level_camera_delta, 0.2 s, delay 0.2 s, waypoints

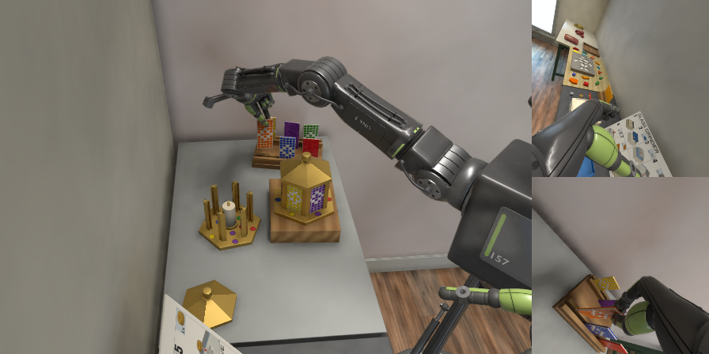R -1 818 1217, 46 89 -3, 3 2 100, 1, tips 15 37 125, 24 51 126, 7 54 125, -10 43 56, -22 41 51. L 227 508 301, -92 38 7, 1 -16 99, 96, tips 15 12 123, 21 -106 124, 4 -106 125, -13 -107 122, -28 -104 102. Base. Camera 985, 0 65 76, 100 0 0

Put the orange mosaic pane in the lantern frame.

R494479481496474503499t502510497i498494497m499497499r499501500l501499502 L500500500 B500500500
